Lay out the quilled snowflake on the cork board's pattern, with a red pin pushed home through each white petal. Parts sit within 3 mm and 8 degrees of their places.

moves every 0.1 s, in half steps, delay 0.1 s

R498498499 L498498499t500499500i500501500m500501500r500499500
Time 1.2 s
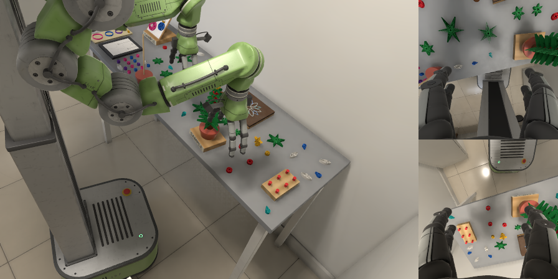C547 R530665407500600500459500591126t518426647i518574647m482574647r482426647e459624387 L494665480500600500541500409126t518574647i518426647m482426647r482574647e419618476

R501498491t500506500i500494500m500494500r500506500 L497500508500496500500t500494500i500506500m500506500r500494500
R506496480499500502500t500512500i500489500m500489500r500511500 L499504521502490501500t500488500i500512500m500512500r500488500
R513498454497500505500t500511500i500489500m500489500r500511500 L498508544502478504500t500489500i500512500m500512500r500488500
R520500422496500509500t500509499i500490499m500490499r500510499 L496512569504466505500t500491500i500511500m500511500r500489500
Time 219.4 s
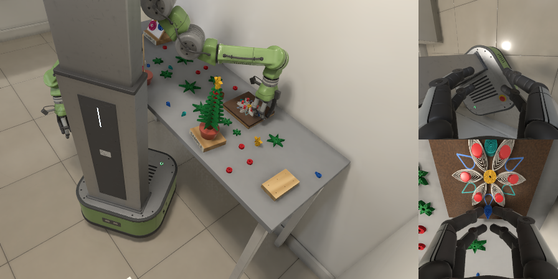C547 R579707481507599493572500570014t518485646i518515647m482510646r482490646e498644495 L367782500516591461442541571050t518533647i518467647m482467647r482533647e396659521

Rt500497500i500503500m500503500r500497500
Rt500498500i500502500m500505500r500495500
Rm500505501r500495501
R500498498500502500500
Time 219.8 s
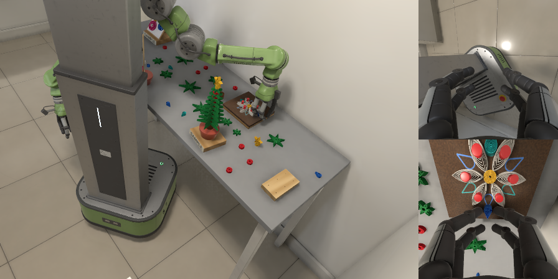C547 R579707481507599493572500570019t518482646i518518647m482516646r482484646e498644495 L367782500516591461442541571050t518533647i518467647m482467647r482533647e396659521

R505498491500504500500
R512498483500508500500
R514500480500510500500m500501500r500499500
R514500480500508500500
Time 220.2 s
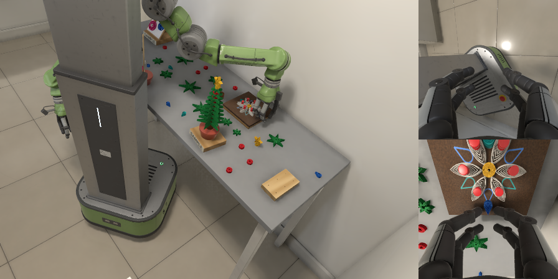C547 R580707478507600493575500566019t518482646i518518647m482517647r482483647e500644495 L367782500516591461442541571050t518533647i518467647m482467647r482533647e396659521

R509498487
hold
hold
hold
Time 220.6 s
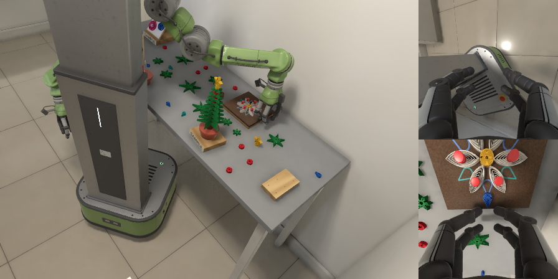C547 R582707476506600493576500564019t518482646i518518647m482518647r482482647e502644494 L367782500516591461442541571050t518533647i518467647m482467647r482533647e396659521

hold
Rt500502500i500497500m500497500r500503500
Rt500504500i500495500m500495500r500505500
Rt500504500i500495500
Rt500504500i500495500m500495500r500505500
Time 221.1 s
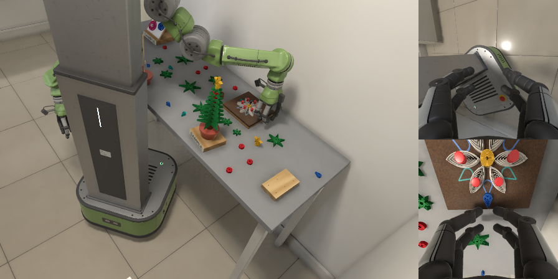C547 R582707476507600492576500565015t518484646i518515647m482516647r482484647e502644494 L367782500516591461442541571050t518533647i518467647m482467647r482533647e396659521

Rt500504500i500496500m500495500r500505500
Rt500501500i500497499m500497499r500503499
Rt500502500i500496499m500496499r500503499
Rt500501500i500498500m500499500
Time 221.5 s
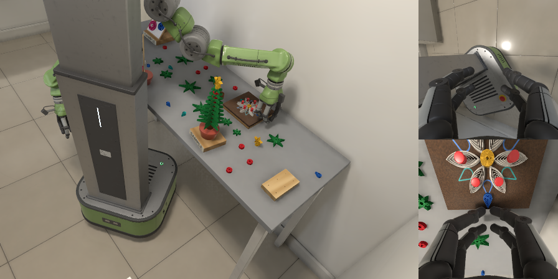C547 R582707476507600492576500565005t518489646i518510646m482510646r482490646e502644494 L367782500516591461442541571050t518533647i518467647m482467647r482533647e396659521

Rt500502499i500497499m500497499r500503499
Rt500501501i500501501m500501501r500500501
Rt500501500i500498499m500498499r500501500
Rt500501500r500501500
Rt501500500i500501500m500501500r500499500
R500500502t500499500m500502501
hold
R498500500
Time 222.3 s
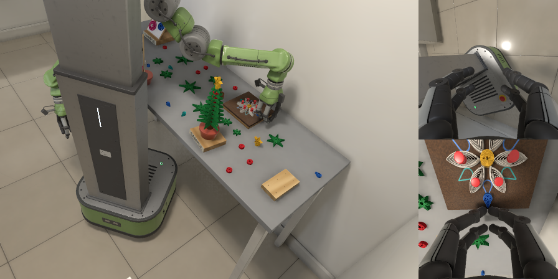C547 R582707476507600492576500565002t519491646i518508646m482509646r482491646e502644494 L367782500516591461442541571050t518533647i518467647m482467647r482533647e396659521

hold
R494500505
R491498511
R487498515
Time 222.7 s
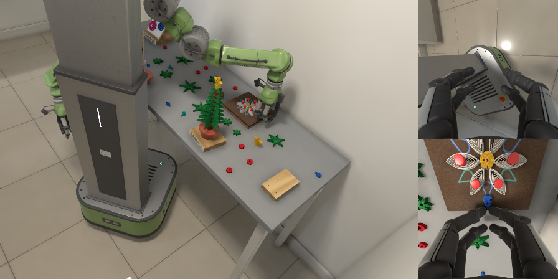C547 R581707478506600492576500565003t518490646i518509646m482509646r482490646e501644495 L367782500516591461442541571050t518533647i518467647m482467647r482533647e396659521

R487498515
R487500513500502500500
R489500511
hold
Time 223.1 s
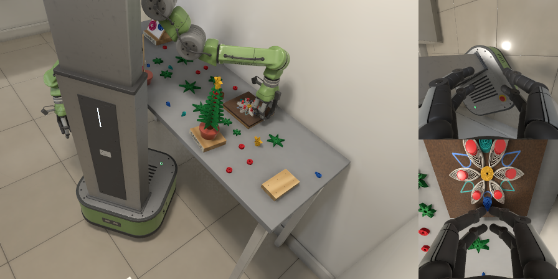C547 R579707480507599492577500564003t518490646i518509646m482509646r482490646e499644495 L367782500516591461442541571050t518533647i518467647m482467647r482533647e396659521

hold
hold
R496498502
R493498507
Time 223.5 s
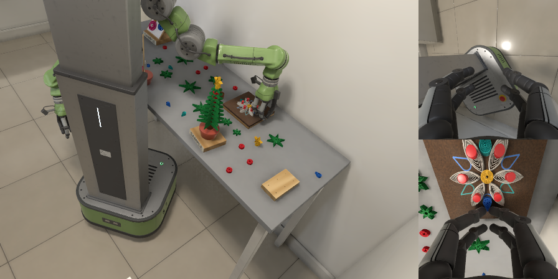C547 R578707481506599492577500564003t518490646i518509646m482509646r482490646e498644495 L367782500516591461442541571050t518533647i518467647m482467647r482533647e396659521

hold
hold
hold
R500486500t500497500i500504500m500504500r500496500e500490500
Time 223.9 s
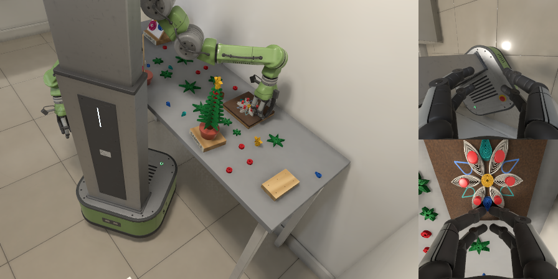C547 R578707481506599492577500564003t518490646i518509646m482509646r482490646e497644496 L367782500516591461442541571050t518533647i518467647m482467647r482533647e396659521

R500472502t500492500i500510500m500509500r500491500e498484500 Le500500500
R497464514500498500500t500492500
R493466533
R486474566502496502500
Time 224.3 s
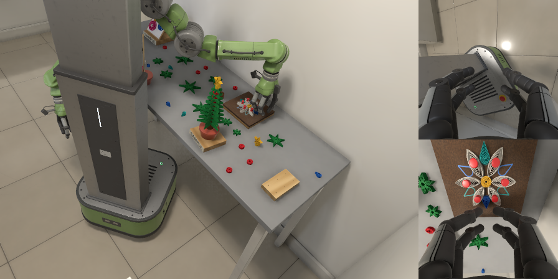C547 R577700485507599492576500565020t518482646i518518646m482518646r482482646e496642496 L367782500516591461442541571050t518533647i518467647m482467647r482533647e396659521

R475486595504492504500
R465496610505490506500
R457504617507488505500
R449508618507486507500
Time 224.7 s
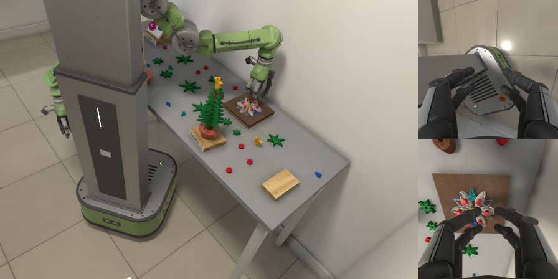C547 R572698504505600495573500569021t518481646i518519646m482518646r482482646e493641497 L367782500516591461442541571050t518533647i518467647m482467647r482533647e396659521

R443508612507484507500
R437510609509480507500
R430512605509478507500
R424512602509478507500
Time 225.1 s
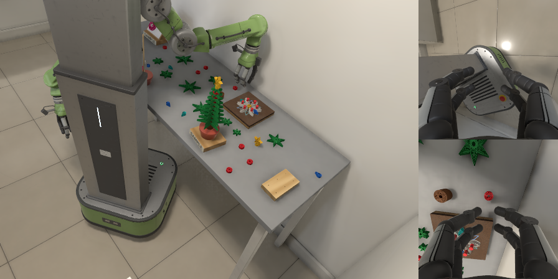C547 R559700528500600499563500578021t518481646i518519646m482518646r482482646e489642497 L367782500516591461442541571050t518533647i518467647m482467647r482533647e396659521

R419510597507476509500
R413510593507470509500e496500496
R408510588507468509500e498500496
R404508582507466509500
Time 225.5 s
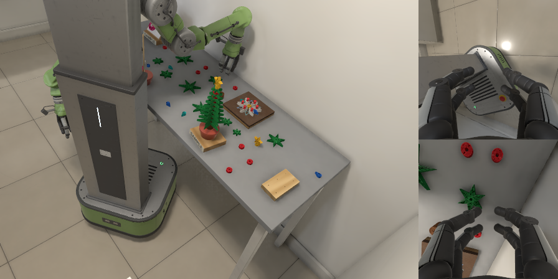C547 R541702549495600502547500589021t518481646i518519646m482518646r482482646e487643496 L367782500516591461442541571050t518533647i518467647m482467647r482533647e396659521

R399506576505462512500
R395504571505458512500
R392502565503454512500
R391498557503448510500
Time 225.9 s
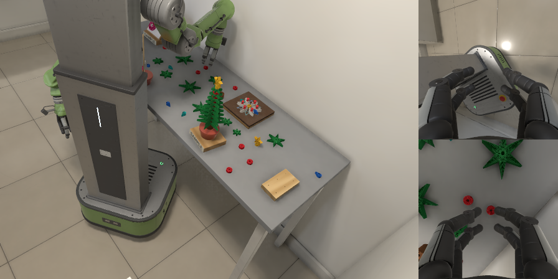C547 R519703565487599502519501598021t518481646i518519646m482518646r482482646e488644497 L367782500516591461442541571050t518533647i518467647m482467647r482533647e396659521

R388496549501444510500
R385494540501440510500e503490528
R389490533501434510500e501484532 Le502502500
R392486523499428508500
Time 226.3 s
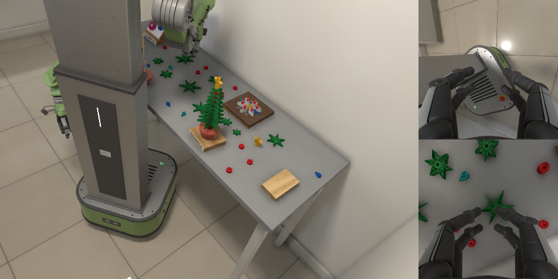C547 R492702576482598494471501596021t518481646i518519646m482518646r482482646e489642504 L367782500516591461442541571050t518533647i518467647m482467647r482533647e396659522

R399484512499426506500
R408480505499422506500
R417480496498420504500
R430478487500418502500
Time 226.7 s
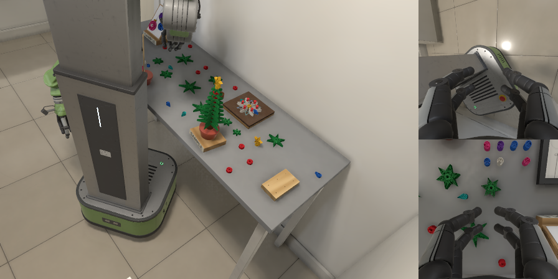C547 R474699577485597484429501570021t518481646i518519646m482518646r482482646e488640509 L367782500517591461442541571050t518533647i518467647m482467647r482533647e396659521

R444478479500416502500
R459480474500416502500
R473480469502416500500
R488482463504418500500e499474472
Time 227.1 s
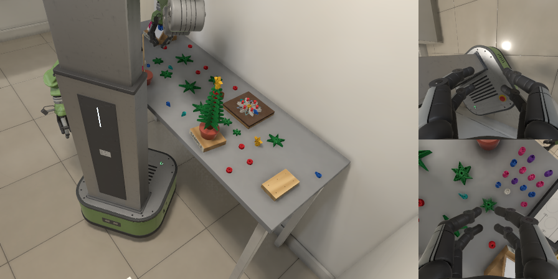C547 R463694572497598478401500515022t518481646i518519646m482518646r482482646e484635511 L367782500517591461442541571050t518533647i518467647m482467647r482533647e396659521

R502484460504418502500e506472459 Le500500500
R518490458506418503500e515482448
R534496458506418503500e520500438
R550506459507420505500e525510429
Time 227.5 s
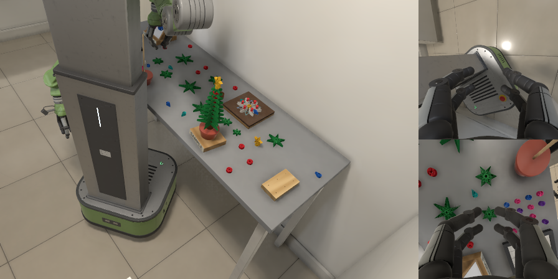C547 R465692564508598484411500455022t518481646i518519646m482518646r482482646e486630503 L367782500517591461442541571050t518533647i518467647m482467647r482533647e396659521

R560518460507424505500e524516423
R561538466505436506500e517526432 Le498498500
R556552476504452504500e507532447
R535548488502472502500e501526470 Le494496501
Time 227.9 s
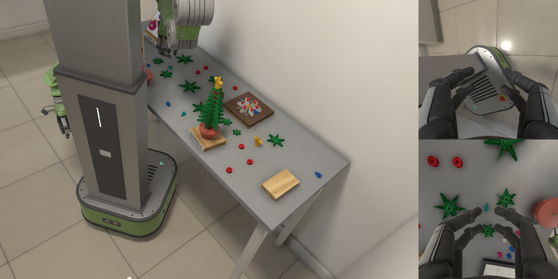C547 R479699556509599494447500415022t518481646i518519646m482518646r482482646e491635485 L367782500516591461442541571050t518533647i518467647m482467647r482533647e397659521

R516536494500488500500
R504518500
hold
R500500500
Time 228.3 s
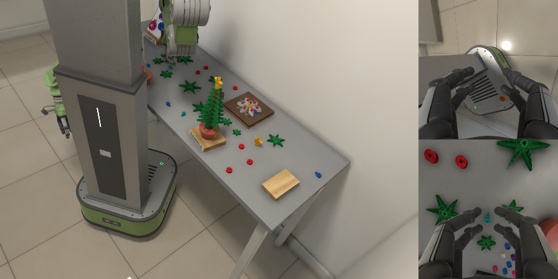C547 R481704556509599495452500412022t518481646i518519646m482518646r482482646e490637483 L367782500517591461442541571050t518533647i518467647m482467647r482533647e396659521

R500500500
hold
R500508500
R502516500500502500500
R502528500500504500500
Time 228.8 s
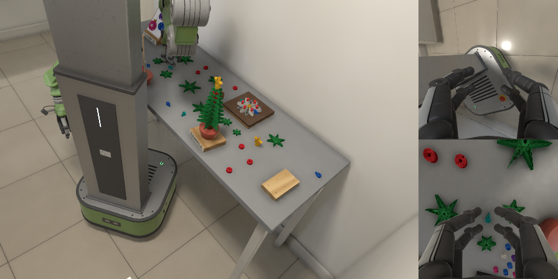C547 R481705556509599495452500412022t518481646i518519646m482518646r482482646e490638484 L367782500517591461442541571050t518533647i518467647m482467647r482533647e396659521

R502534500
R500530500
R500522500
hold
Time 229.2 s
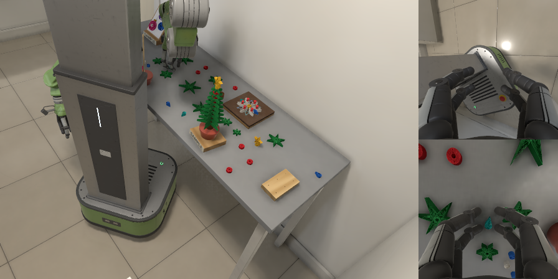C547 R481712556509599495450500413022t518481646i518519646m482518646r482482646e490640484 L367782500516591461442541571050t518533647i518467647m482467647r482533647e396659521

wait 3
Rt500502500i500498500m500498500r500502500
Rt500504500i500496500m500496500r500504500
Rt500504500
Rt500500501i500499500m500499500r500500501
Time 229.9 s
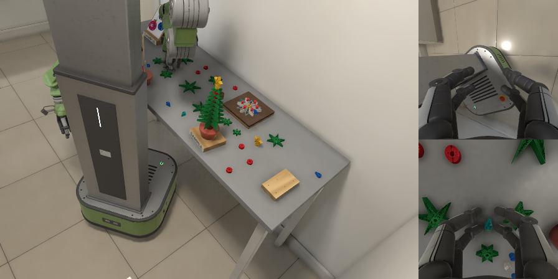C547 R481712556509599495450500413017t518484646i518517646m482516646r482484646e490640484 L367782500517591461442541571050t518533647i518467647m482467647r482533647e396659521

Rt500502499i500497499m500497499r500503499
Rt500502499
hold
hold
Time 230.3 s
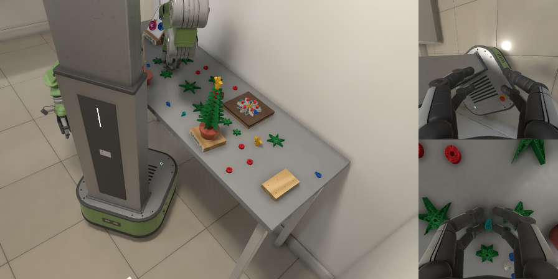C547 R481712556509599495450500413012t518486646i518514646m482514646r482485646e490640484 L367782500517591461442541571050t518533647i518467647m482467647r482533647e396659521

Ri500499500
R500494500
R500480500
R502466504500506500500
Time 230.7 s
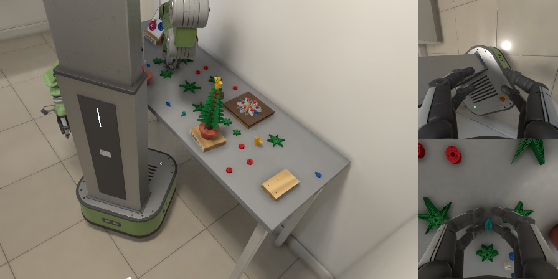C547 R481711556509599495450500413010t518487646i518513645m482514646r482486646e490640484 L367782500517591461442541571050t518533647i518467647m482467647r482533647e396659521

R506460516500514500500
R519462530500532500500
R535468547502552502500
R554478555502568502500
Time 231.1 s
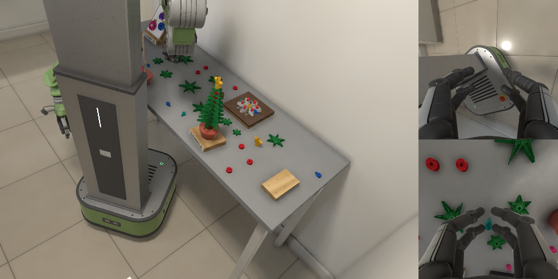C547 R484703560508599494436500423010t518487646i518513645m482514646r482486646e489639487 L367782500517591461442541571050t518533647i518467647m482467647r482533647e396659521

R569488549504578504500
R588498535504578502500
R602504516506576501500
R612506497508570501500
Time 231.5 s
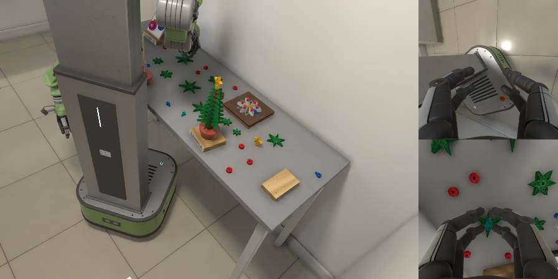C547 R500702570502600494405500469010t518487646i518513645m482514646r482486646e488641497 L367782500517591461442541571050t518533647i518467647m482467647r482533647e396659521

R618510476508564499500
R619510460508556497500
R617510444506546497500e497502490
R612508431506536497500e495498492
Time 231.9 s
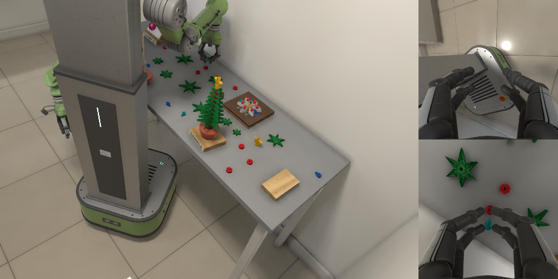C547 R525704564499600499401499515010t518487646i518513645m482514646r482486646e488643498 L367782500516591461442541571050t518533647i518467647m482467647r482533647e396659521

R605506421504528496500e495498492
R596502412502522496500e496500496
R589498407502516496500e498498498
R583494401502510496500e502496500
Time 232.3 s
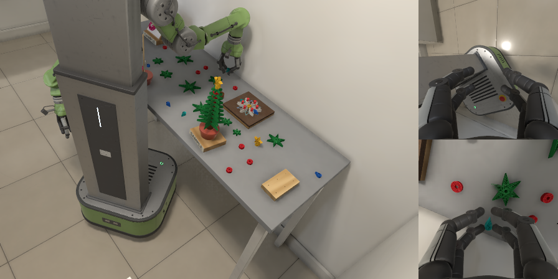C547 R547704547500600503406499535010t518487646i518513645m482514646r482486646e488643497 L367782500516591461442541571050t518533647i518467647m482467647r482533647e396659522

R576490394e506492503 Le504504500
R565486391498498498500
R555482386496494498500
R545476383494492499500
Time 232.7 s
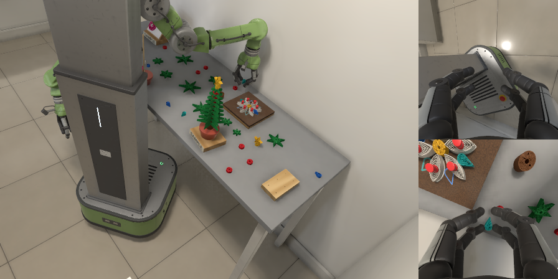C547 R564702522501600504407499537010t518487646i518513645m482514646r482486646e490641497 L367782500517591461442541571050t518533647i518467647m482467647r482533647e396659521

R532472382492488501500
R516470382492484501500
R502468379490480501500
R484474385488478503500
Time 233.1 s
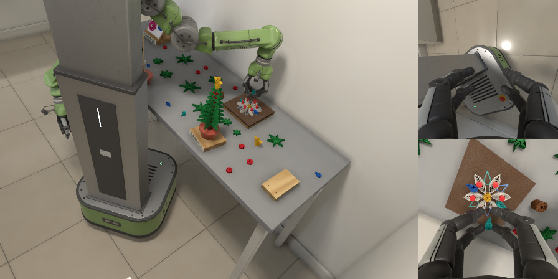C547 R569696499500600500404500530010t518487646i518513645m482514646r482486646e492638497 L367782500516591461442541571050t518533647i518467647m482467647r482533647e396659521

R470484397486478503500
R462508419486482503500
R467538449488486501500
R477552474492492501500
